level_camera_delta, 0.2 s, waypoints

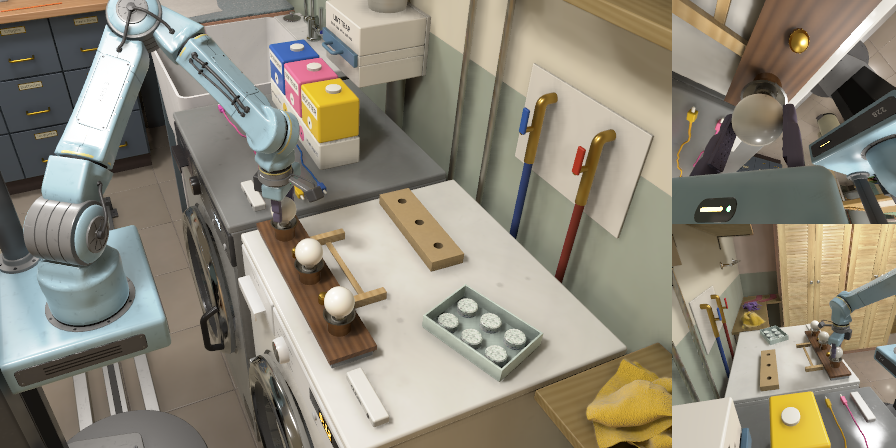R -118 780 1039, 0 100 0, -33 0 -94, 52. Base. Camera 883, 0 61 79, 100 0 0

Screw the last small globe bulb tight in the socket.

R492500504499540500495 B500500500
